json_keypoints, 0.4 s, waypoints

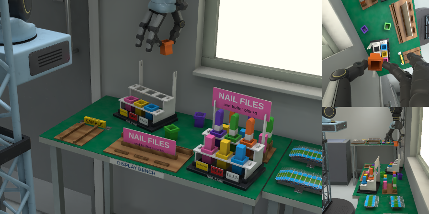R 717 -71 1103, 3 0 -100, -93 36 -3, 35, tips 0 -30 176, 30 94 176, 0 28 178, -30 95 176. Camera -755 -957 1605, 78 48 -41, 53 -85 2
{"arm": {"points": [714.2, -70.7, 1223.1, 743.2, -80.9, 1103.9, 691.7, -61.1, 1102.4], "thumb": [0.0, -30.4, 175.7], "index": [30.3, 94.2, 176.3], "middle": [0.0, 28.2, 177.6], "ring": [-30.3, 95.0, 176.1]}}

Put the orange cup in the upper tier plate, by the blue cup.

{"arm": {"points": [713.0, -56.0, 1073.2, 737.6, -60.4, 954.1, 697.6, -53.7, 952.5], "thumb": [0.0, -22.1, 173.7], "index": [30.3, 94.1, 176.4], "middle": [0.0, 15.3, 174.1], "ring": [-30.3, 95.0, 176.0]}}
